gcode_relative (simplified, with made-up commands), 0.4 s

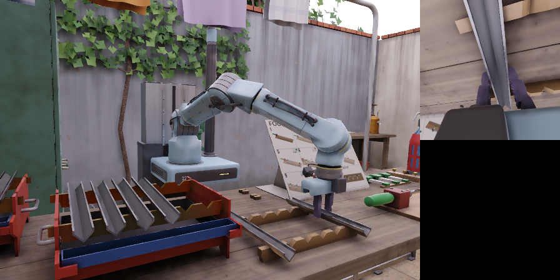R 710 136 38, 0 0 -100, -1 -100 0, 28. Camera 1198 -473 295, -88 46 -10, 46 89 2

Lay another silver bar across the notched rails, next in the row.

G91 G1 X-6.4 Y-37.4 Z37.0 A0.0 B0.0 C0.0 S0.4
